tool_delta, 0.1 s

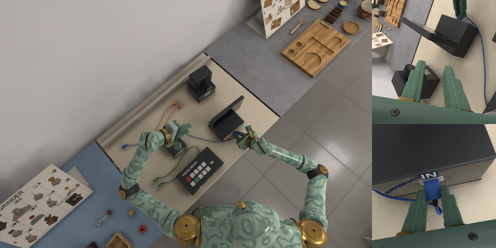R 241 1238 372, -41 74 53, 78 -2 63, 20. L -32 975 324, 69 58 43, -34 79 -51, 26. Base. Camera 2129, -4 94 34, 100 4 0

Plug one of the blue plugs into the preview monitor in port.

R501499500500500500515 L500500500500500500500 B500500500
